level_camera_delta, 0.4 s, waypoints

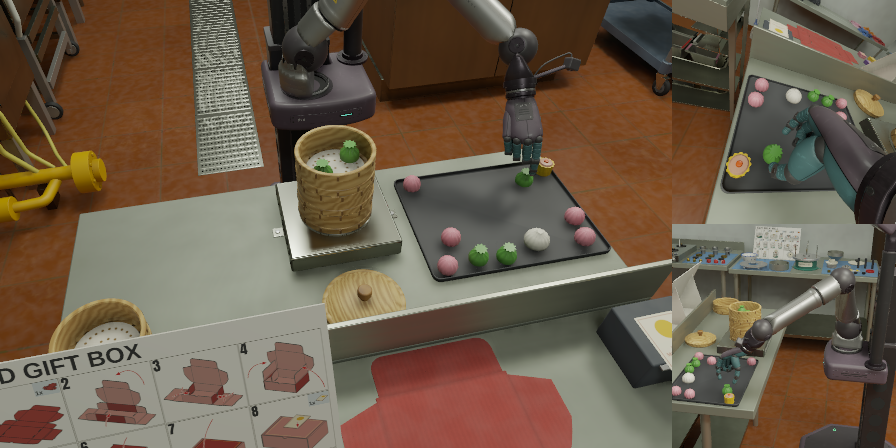R 419 706 863, 23 97 -3, -14 0 -99, 33, tips 15 14 124, 15 80 125, 6 43 74, -10 40 66, -21 39 59. Base. Camera 775, 0 72 69, 100 0 0

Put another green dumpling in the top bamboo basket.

R500542500500500500501t500500500m500500500r500500500l500500500 B500500500
